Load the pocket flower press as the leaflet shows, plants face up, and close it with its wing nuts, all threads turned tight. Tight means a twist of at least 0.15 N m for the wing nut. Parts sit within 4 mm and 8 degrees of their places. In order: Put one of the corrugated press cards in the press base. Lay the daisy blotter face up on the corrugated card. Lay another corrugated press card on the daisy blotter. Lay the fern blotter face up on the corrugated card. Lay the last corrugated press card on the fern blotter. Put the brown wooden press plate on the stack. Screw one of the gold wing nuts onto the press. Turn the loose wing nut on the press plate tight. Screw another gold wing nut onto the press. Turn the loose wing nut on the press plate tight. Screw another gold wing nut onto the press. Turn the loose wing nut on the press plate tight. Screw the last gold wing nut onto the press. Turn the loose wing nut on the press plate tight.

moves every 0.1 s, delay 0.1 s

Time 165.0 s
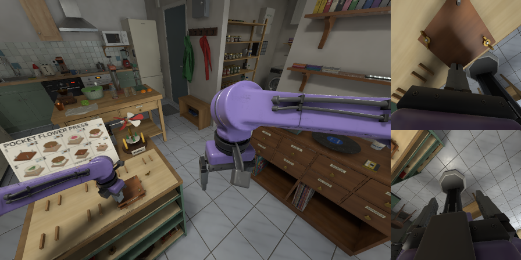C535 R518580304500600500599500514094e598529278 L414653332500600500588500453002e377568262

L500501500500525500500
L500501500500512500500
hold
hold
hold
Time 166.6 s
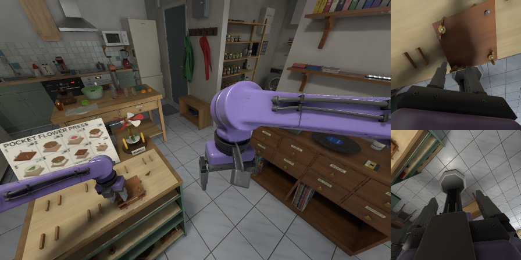C535 R518581304500600500599500514094e598529278 L414652331500600500594500535042e378564263

L501499500500420501500e508484505
L500500500500420500500
L500500500499420500500
L500500500500420500500e512482506
L500499500500420500500
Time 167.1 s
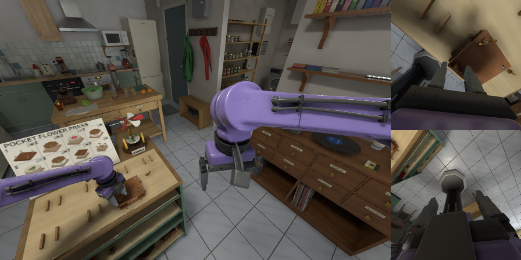C535 R518581304500600500599500514094e598529278 L414652331500600500509500600042e382557265

L500499500500420500500
L500499500499420500500e517479508
L500500500499420500500
L500500500499420500500e521479509
L500500500500420501500
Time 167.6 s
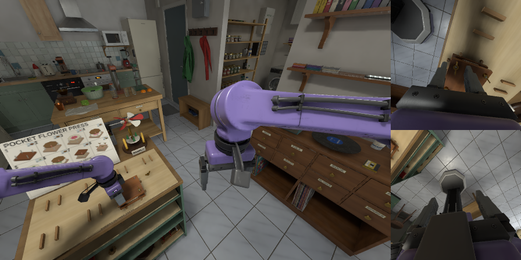C535 R518581304500600500599500514094e598529278 L414652331500600500414501551042e389548268

L500500500500420501500e526478509
L500499499500420501500
L500499500500420500500
L499499500500420500500e531482510
L499500500500420500500
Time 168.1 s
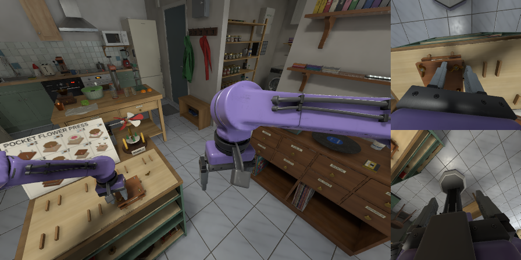C535 R518581304500600500599500514094e598529278 L414652331500600500417500445042e401539272

L500500500500420500500
L500500500500421500500e535487510
L500499500500425500460
L500499500500445501460
L500500500500469501472
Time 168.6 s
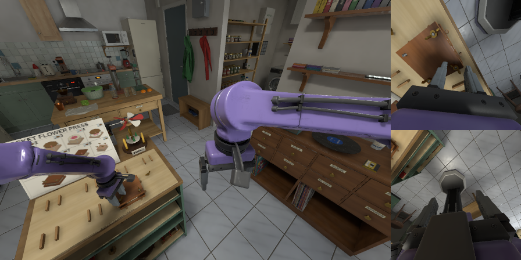C535 R518581304500600500599500514094e598529278 L414652331500600500502499400028e412535275

L500500500
L500500500500501500500
L500500500500525500500e486504496
L500501500500550500500
L500501500500569500500
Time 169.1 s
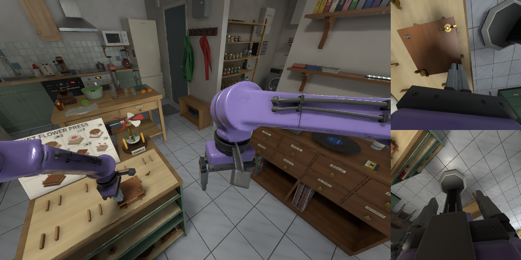C535 R518581304500600500599500514094e598529278 L414652331500600500522500403002e416534276

L500501500500577500500e464513490
L500501500500579499500
L500501500500579499500
L500501500500580499500
L500501501500580499500e466522489
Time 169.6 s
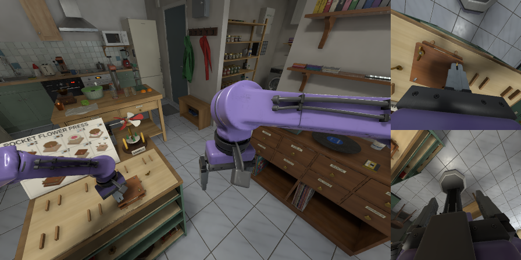C535 R518580304500600500599500514094e598529278 L414652331500600500421500438002e400540272

L500501501500580499500
L500501501500580499500
L500501501500580500500e473525491
L500501501500580500500
L500501500500580500500
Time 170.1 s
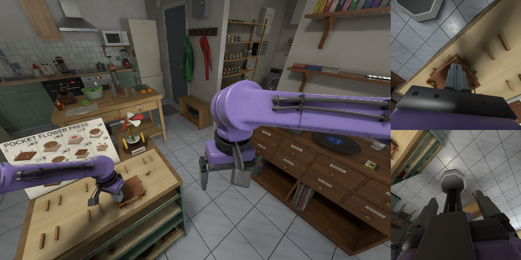C535 R518580304500600500599500514094e598529278 L414652331500600500410500545002e388549268

L500501500500580499500e481524492
L500501500500580500500
L500501500500580499500
L500501500500580499500e487521494
L501501500500580499500
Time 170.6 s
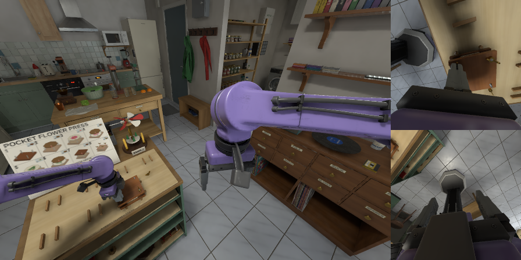C535 R518581304500600500599500514094e598529278 L414652331500600500490500599002e383556265

L501501500500580499500
L501501500500580499500e491519495
L500501500500580499500
L500501499500580499500
L500501499500580499500
